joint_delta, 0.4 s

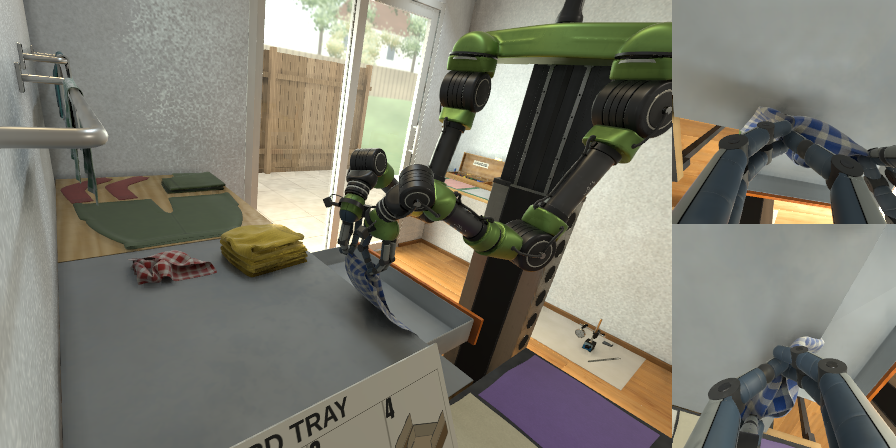R joints -6 8 115 15 -86 160, 538 -143 989, 0 0 -100, -87 -50 0, 0, tips 0 -4 142, 12 -3 143, -12 3 146. L joints -22 21 98 34 -94 131, 539 -34 988, -1 -1 -100, 14 -99 0, 0, tips 0 8 143, 12 -1 145, -12 -1 145. Torso joints 678. Base. Camera 1094 492 1382, -58 -73 -36, -80 58 12

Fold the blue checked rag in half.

R500500500500500500501t500524484i500484490m500476486 L501500500500499499500t500473483i500521487m500522486 B500500500
